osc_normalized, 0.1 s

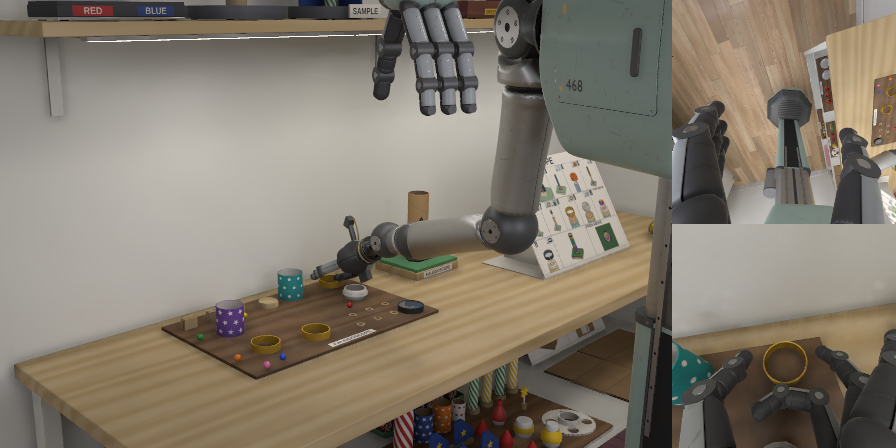R 181 -819 43, 20 -83 -52, -97 -24 0, 73, tips 0 -46 145, 23 104 128, 0 44 147, -23 -22 98. L 475 99 553, 0 0 -100, 0 -100 0, 126, tips 0 76 145, 23 -74 147, 0 -74 147, -23 -74 147. Base. Camera 894 872 634, -38 -89 -25, -92 39 0

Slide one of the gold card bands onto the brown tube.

[-0.001, 0.000, -0.038, 0.000, 0.000, 0.000, -0.16, 0.000, 0.000, 0.000, 0.000, 0.000, 0.000, 0.000, 0.000, 0.000, 0.000, 0.000, 0.000, 0.000, 0.000, 0.000, 0.000, 0.000, 0.000, -1.00, 0.000, 0.000, 0.000, 0.000, 0.000, 0.000, 0.000, 0.000, 0.000, 0.000, 0.000, 0.000, 0.000, 0.000, 0.000]
